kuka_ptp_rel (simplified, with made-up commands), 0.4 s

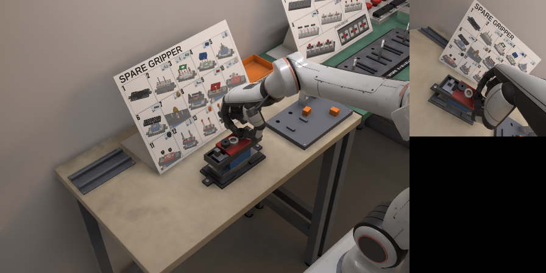R joints -1 -22 126 -11 44 -12, 507 29 94, 1 0 -100, 100 2 1, 8, tips 20 45 155, 29 84 157, 9 64 98, -14 60 88, -31 58 79. Torso joints 345. Base. Camera -169 690 942, 58 -46 -67, -65 -76 -4

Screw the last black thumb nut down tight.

GRIP(13.8)
SET_thumb({thumb_x -1.1, thumb_y -13.2, thumb_z 3.0})
SET_index({index_x -2.2, index_y 11.4, index_z 2.9})
